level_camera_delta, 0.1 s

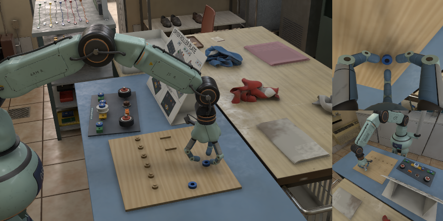R 97 798 1148, 0 100 1, 99 0 16, 39, tips 0 -27 132, 24 14 132, -24 14 133. Base. Camera 1685, -2 47 88, 100 4 0

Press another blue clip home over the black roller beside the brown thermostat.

R501504498500500500499t500500500i500500500m500500500 B500500500
